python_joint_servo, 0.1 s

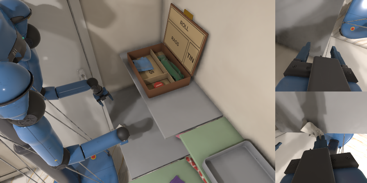R joints -9 -11 93 24 -79 5, 356 -81 96, 0 41 -91, 0 -91 -41, 4. L joints 2 -23 109 0 -71 -87, 344 222 122, 26 0 -97, -96 -9 -25, 71. Torso joints 840. Base. Camera 303 -669 1196, 20 63 -75, 93 -36 -5
right.servo_j([-0.155, -0.184, 1.615, 0.425, -1.383, 0.083])
right.gripper.move(0.004)
left.servo_j([0.030, -0.401, 1.905, 0.005, -1.246, -1.513])
left.gripper.move(0.071)
torso.move(0.840)
base.move(0.000, 0.000, 0.000)

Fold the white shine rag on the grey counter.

right.servo_j([-0.086, -0.171, 1.552, 0.426, -1.364, 0.000])
right.gripper.move(0.005)
